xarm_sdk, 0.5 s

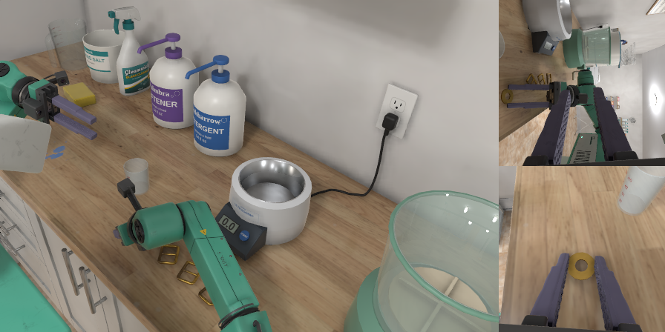R 376 195 14, 15 71 -69, 98 -21 0, 32. L 396 317 205, 25 -96 -15, 4 -15 99, 29. Camera 58 -377 692, 61 49 -62, 67 -74 7
right.set_servo_cartesian([376.0, 195.5, 14.4, 180.0, -46.3, 78.0])
right.set_gripper_position(342)
left.set_servo_cartesian([396.4, 317.1, 205.3, 98.9, 0.1, 14.8])
left.set_gripper_position(308)

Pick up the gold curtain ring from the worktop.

right.set_servo_cartesian([384.7, 193.0, 65.9, 180.2, -46.7, 80.4])
right.set_gripper_position(235)
left.set_servo_cartesian([402.8, 296.9, 201.8, 98.9, 0.1, 14.8])
